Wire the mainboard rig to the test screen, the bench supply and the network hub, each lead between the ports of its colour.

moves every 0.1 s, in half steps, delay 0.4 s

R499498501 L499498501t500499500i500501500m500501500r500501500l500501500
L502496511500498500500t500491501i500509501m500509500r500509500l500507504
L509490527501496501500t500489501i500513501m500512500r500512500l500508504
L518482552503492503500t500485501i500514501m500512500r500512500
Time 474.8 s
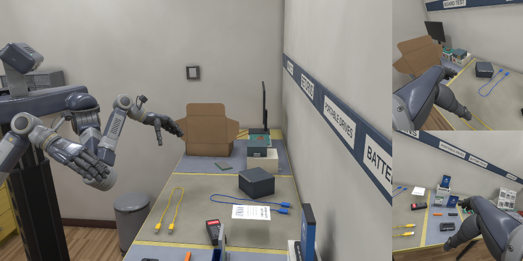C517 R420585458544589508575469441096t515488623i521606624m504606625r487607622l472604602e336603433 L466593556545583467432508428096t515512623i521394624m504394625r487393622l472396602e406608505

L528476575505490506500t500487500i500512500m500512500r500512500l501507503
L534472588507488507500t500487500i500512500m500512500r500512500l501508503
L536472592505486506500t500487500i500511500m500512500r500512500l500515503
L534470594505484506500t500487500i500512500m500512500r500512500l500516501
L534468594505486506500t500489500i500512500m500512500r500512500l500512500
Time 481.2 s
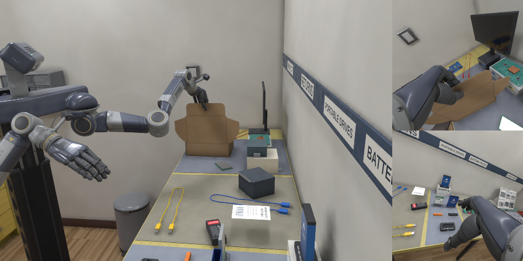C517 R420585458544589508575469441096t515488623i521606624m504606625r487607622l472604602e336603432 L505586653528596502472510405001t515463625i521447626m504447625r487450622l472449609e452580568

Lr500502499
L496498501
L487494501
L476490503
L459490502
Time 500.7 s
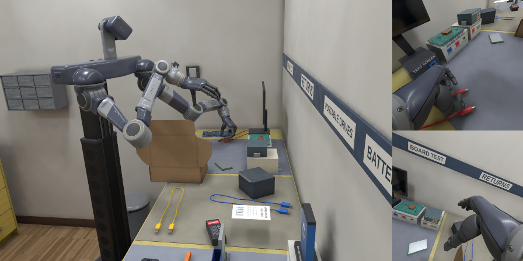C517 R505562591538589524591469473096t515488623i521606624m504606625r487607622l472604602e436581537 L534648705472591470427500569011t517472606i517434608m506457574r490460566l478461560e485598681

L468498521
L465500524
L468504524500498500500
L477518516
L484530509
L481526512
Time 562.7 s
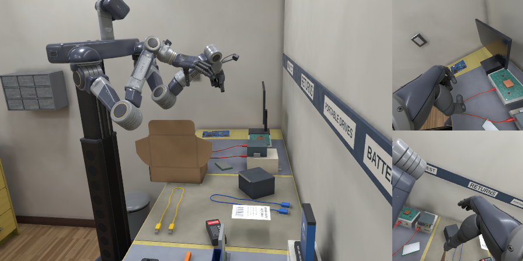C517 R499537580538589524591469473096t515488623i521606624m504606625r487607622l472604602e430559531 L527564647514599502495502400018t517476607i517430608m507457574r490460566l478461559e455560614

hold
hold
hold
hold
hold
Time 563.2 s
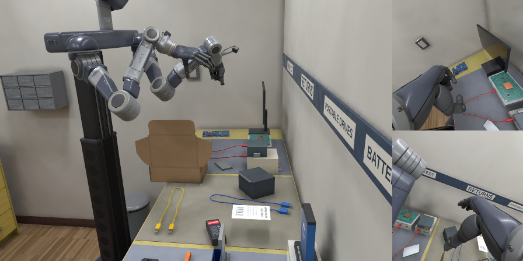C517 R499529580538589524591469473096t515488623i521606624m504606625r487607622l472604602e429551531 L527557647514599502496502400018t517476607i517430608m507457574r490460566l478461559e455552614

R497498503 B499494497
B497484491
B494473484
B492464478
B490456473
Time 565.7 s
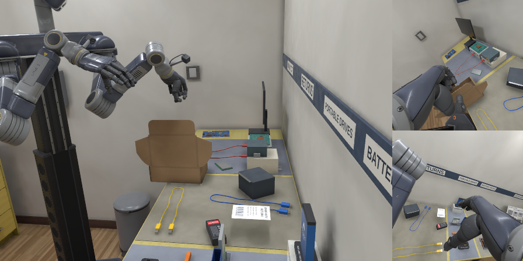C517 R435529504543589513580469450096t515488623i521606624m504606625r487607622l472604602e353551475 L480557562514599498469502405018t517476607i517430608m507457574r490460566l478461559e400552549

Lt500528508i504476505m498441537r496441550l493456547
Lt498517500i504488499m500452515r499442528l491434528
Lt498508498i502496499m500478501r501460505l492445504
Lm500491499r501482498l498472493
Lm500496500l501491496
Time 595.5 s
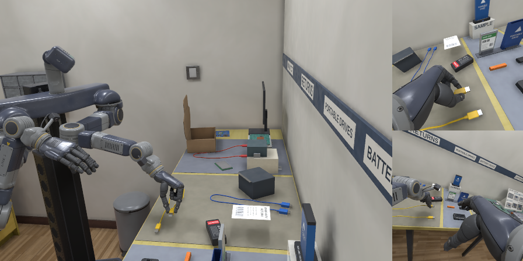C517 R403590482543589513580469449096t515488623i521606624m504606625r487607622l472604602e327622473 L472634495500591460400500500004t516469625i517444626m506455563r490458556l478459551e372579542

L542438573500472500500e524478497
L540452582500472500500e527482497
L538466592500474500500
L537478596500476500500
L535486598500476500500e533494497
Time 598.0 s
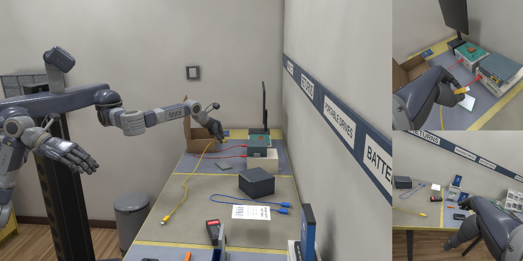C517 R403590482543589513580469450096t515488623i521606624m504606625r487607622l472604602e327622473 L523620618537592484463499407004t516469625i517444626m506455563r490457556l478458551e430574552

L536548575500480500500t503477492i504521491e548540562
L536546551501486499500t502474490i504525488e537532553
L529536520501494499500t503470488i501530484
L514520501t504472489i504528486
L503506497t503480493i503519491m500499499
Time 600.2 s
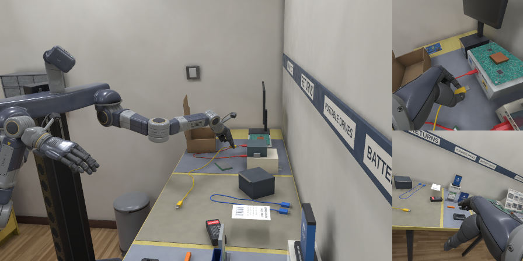C517 R403590482543589513580469449096t515488623i521606624m504606625r487607622l472604602e327622473 L538638646540591495489500401004t518468625i517444626m506454562r490457556l478458551e452589574

L520508498500504500500
L513504499500504500500
L506500500
Lt504481494
hold
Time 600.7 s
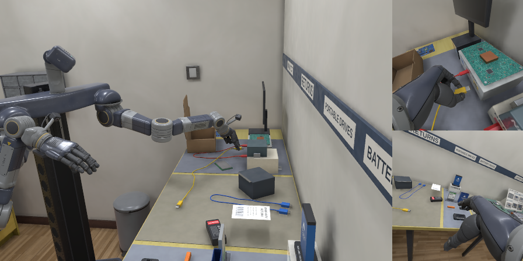C517 R403590482543589513580469449096t515488623i521606624m504606625r487607622l472604602e327622473 L545641645539592493483500402004t517468625i520444626m506455562r490457556l478458551e454591579

Lt506481494i499521490
hold
hold
Li502520492
hold
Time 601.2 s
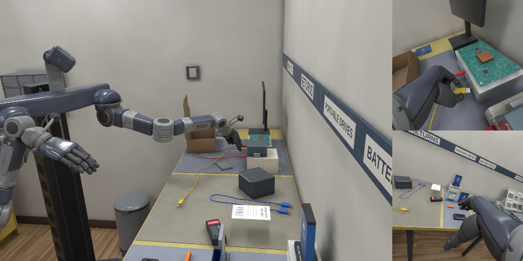C517 R403590482543589513580469449096t515488623i521606624m504606625r487607622l472604602e327622473 L548642645539592492481500402003t515468624i521444626m506455563r490457556l478458551e455591581

hold
hold
L499498501500504500500t500479494i504519492
L503498503500510500500
L504496504500510500500
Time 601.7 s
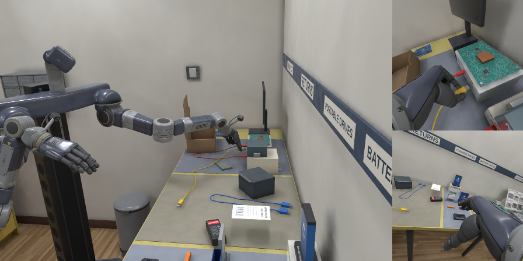C517 R403590482543589513580469450096t515488623i521606624m504606625r487607622l472604602e327622473 L548642645539592492481500402004t519469625i516445626m507455563r490457556l478458551e455591581

L506496503500508500500t499479493
L508498500
L507500499
L507500496
L507498496
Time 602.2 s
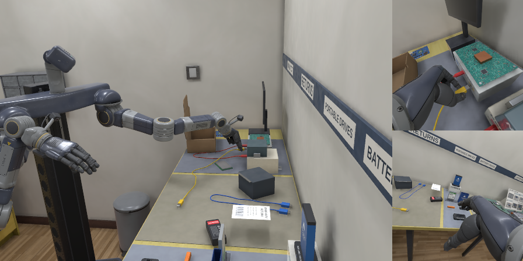C517 R403590482543589513580469450096t515488623i521606624m504606625r487607622l472604602e327622473 L548641645538592490476500403004t519469625i516444626m507455563r490457556l478458551e456590582

L504496496t499478492i504522490
L503498497499502499500t501474490i505526487
Lt501471488i506529485
Lt502467486i507533482
L502496496500500500500t503462482i508537477
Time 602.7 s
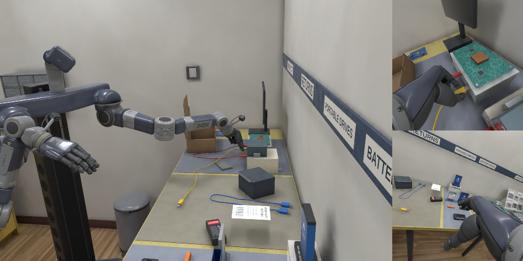C517 R403590482543589513580469450096t515488623i521606624m504606625r487607622l472604602e327622473 L551642645538592489474500403004t518469625i516444626m507455563r490457556l478458551e457591584

L506496492500496500500t503461481i509538476
L512496489500494500500
L510496491499496499500
Le501494501
hold
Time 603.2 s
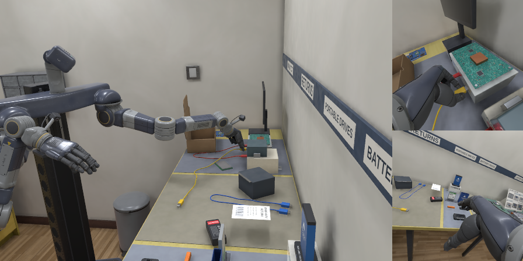C517 R403590482543589513580469450096t515488623i521606624m504606625r487607622l472604602e327622473 L551641645538592489474499403003t517468625i516444626m506455563r490457556l478458551e457591584

hold
L510498488499498499500
L515496484499494499500
L515496484
hold
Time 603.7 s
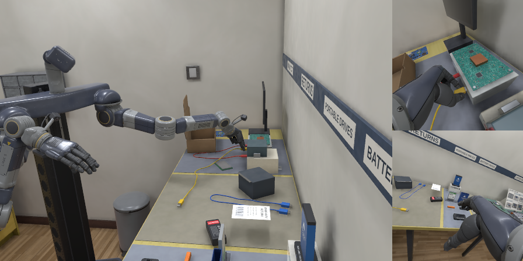C517 R403590482543589513580469450096t515488623i521606624m504606625r487607622l472604602e327622473 L552641645538592491478499403003t516467625i516444626m506455563r490457556l478458551e457591585

hold
hold
L509496486
L505496490500504497500
L497498494500506497500
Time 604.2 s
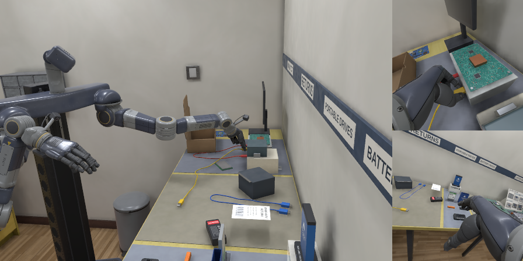C517 R403590482543589513580469450096t515488623i521606624m504606625r487607622l472604602e327622473 L554641644538592492481499402003t515467625i516443626m507455563r490457556l478458551e458591587

L493498498499506499500
R497500500 L490498501499506499500
hold
L493496498
hold
hold
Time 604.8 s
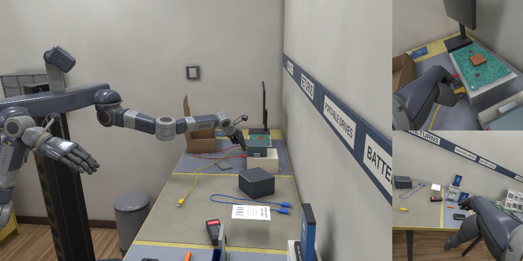C517 R403590482543589513580469449096t515488623i521606624m504606625r487607622l472604602e327622473 L553642644539592491478500402003t517467625i516443626m507455563r490457556l478458551e457591586

L496496498
hold
hold
hold
L497496500t502463482i509539475
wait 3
Lt502464483i508537477
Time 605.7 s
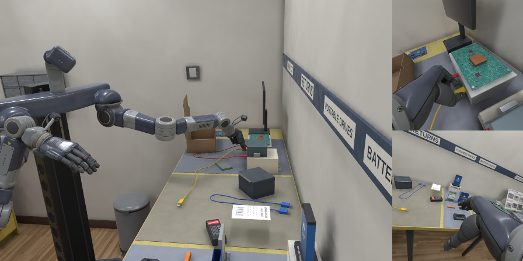C517 R403590482543589513580469450096t515488623i521606624m504606625r487607622l472604602e327622473 L553642644539591490477500403003t517467625i516444626m507455563r490457556l478458551e457591585

Lt500482494i503520492
Lt500501500i500499500
Lt500502500i497499500
Lt497501499i491496499
L499498499t499503499i497497499
Lt499506500i498491499m500501503r500502502l500501502
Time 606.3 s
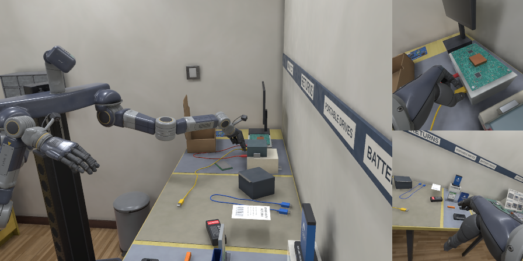C517 R403590482543589513580469450096t515488623i521606624m504606625r487607622l472604602e327622473 L553642645539592491478500403003t517468625i519444626m506455563r490457556l478458551e457591585

Lt499507500i498488499m500500504r500501504l500501503
L496498501t498504500i498492500m500503506r500503505l501502506
Lm500501507r500501506l501502505
Lm500500504l500500502
L497496500i500501500m500499504r500500504l500500502
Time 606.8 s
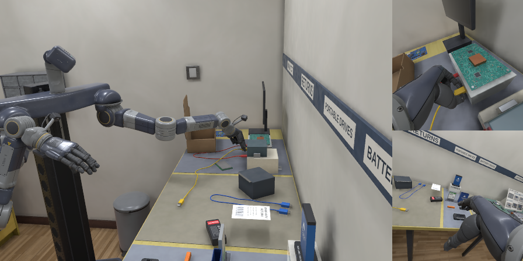C517 R403590482543589513580469449096t515488623i521606624m504606625r487607622l472604602e327622473 L553641644539592490477500403010t517472625i516438625m507456563r490458556l478459551e457591585

L496490501t500499500l500500502
L493478501r500500502
L489466502m500500502l500500502
L475454499500502500500r500500501
L457446491500508500500
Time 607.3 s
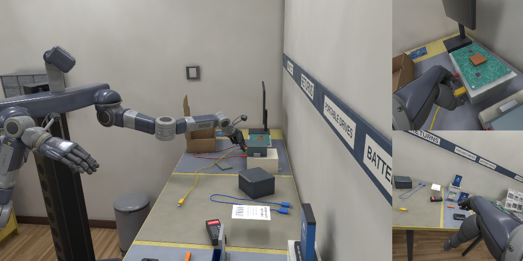C517 R403590482543589513580469449096t515488623i521606624m504606625r487607622l472604602e327622473 L553641644539592490477500403018t515476625i515430626m507457571r490460563l478460556e457591585

L445456466500518500500e469458439
Re500500500 L440480438500528500500e458456430
L440496422500534500500
L443502420501536501500
L447500421501538501500e449464447
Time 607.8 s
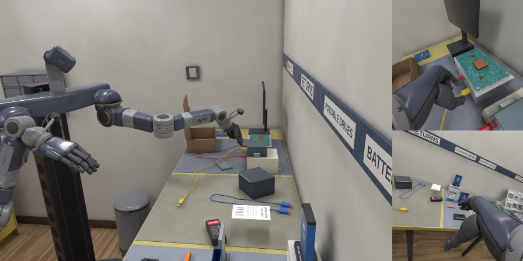C517 R403590482543589513580469450096t515488623i521606624m504606625r487607622l472604602e327622473 L547632644539592489475500403017t515475625i515430625m507457574r490460566l478461559e455585579

L447504421499538501500e451464455
L446504420499536501500e448474458
L446504420500536500500e449482462
L447504418500538500500
L447504418500538500500
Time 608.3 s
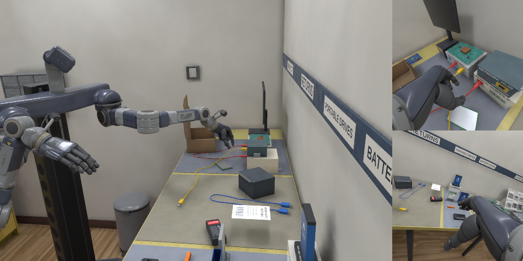C517 R403590482543589513580469450096t515488623i521606624m504606625r487607622l472604602e327622473 L530630621533592477443500418017t515475625i515430625m507457574r490460566l478461559e439573559

L448504420500538500500e449496471
L448502420500538500500e450492475
L447502418499538501500e447494475
L447502418499536501500e447500478
L447504418500536500500e448500482
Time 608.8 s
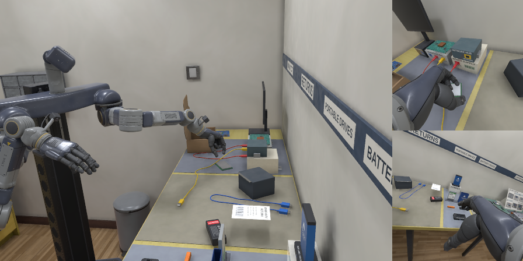C517 R403590482543589513580469449096t515488623i521606624m504606625r487607622l472604602e327622473 L517631599524591468420500440017t515475625i515430625m507457574r490460566l478461559e427570551

L447504418500538500500
L448504420499538501500
L448504420499536501500e457502491
L448502420500536500500e456498494
L450502419500536500500e458496495
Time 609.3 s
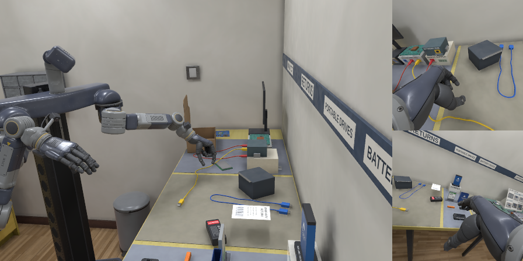C517 R403590482543589513580469449096t515488623i521606624m504606625r487607622l472604602e327622473 L502632576512592461404500471017t515475625i515430625m507457574r490460566l478461559e411569544

L450504419499536501500e461498495
L448504417499538501500e462500497
L451518423500534500500e465512497
L456538429500528500500e470524497
L470546449499518501500e480528496
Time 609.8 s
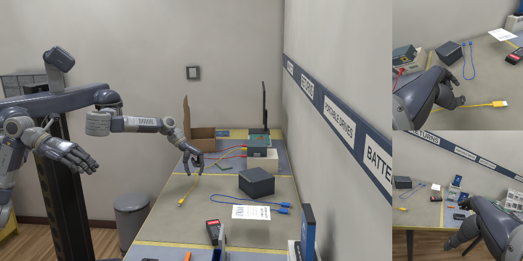C517 R403590482543589513580469449096t515488623i521606624m504606625r487607622l472604602e327622473 L487633553497592460400500507017t515475625i515430625m507457574r490460566l478461559e398569541

L487544477497508500500e494530497
L496530496499502499500e501518499
Le503510500
L500500503
hold
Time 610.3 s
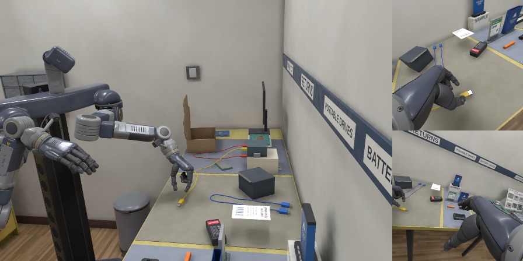C517 R403590482543589513580469449096t515488623i521606624m504606625r487607622l472604602e327622473 L474641532485591462406499535017t515475625i515430625m507457574r490460566l478461559e388575540

hold
L500500503
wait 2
L501500504
hold
L500500503
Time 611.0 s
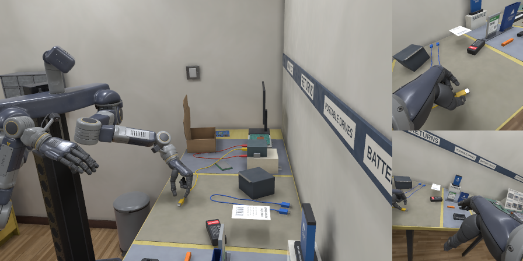C517 R403590482543589513580469449096t515488623i521606624m504606625r487607622l472604602e327622473 L474644532486591462406500535017t515475625i515430625m507457574r490460566l478461559e388576540

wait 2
L499506501500498500500
L499512501500494500500
L500522500500494500500
L500530500500494500500
L499526501
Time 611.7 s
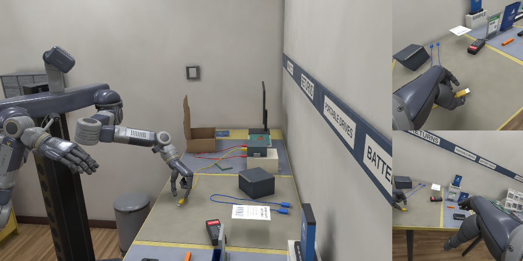C517 R403590482543589513580469449096t515488623i521606624m504606625r487607622l472604602e327622473 L474645532486591462406500535017t515475625i515430625m507457574r490460566l478461559e388577540

L499516501500498500500
L499508501
hold
hold
hold
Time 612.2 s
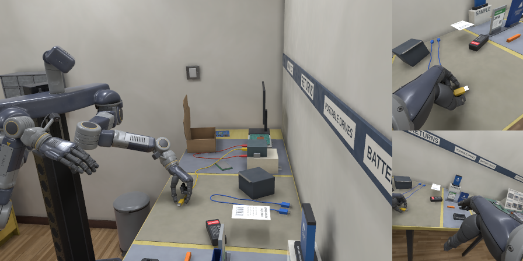C517 R403590482543589513580469449096t515488623i521606624m504606625r487607622l472604602e327622473 L474651531487592462405500531017t515475625i515430625m507457574r490460566l478461559e387580540

Lt499495500i500506500
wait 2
Lt500493500i501506500
Li501506500
Lt500493499i501506500
Lt500491499i501506500
